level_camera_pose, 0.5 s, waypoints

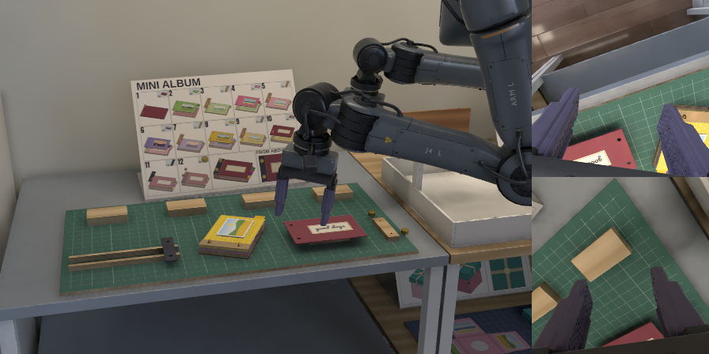R 207 551 1580, -11 99 4, 96 12 -26, 57. L 63 552 1192, -11 99 2, -96 -11 27, 75. Base. Camera 702, 0 37 93, 100 1 0
R552638645489599504596512474057 L516638548489599502404489527075 B500500500

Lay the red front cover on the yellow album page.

R553656611499600500561501420022 L508656579498600500450499587076
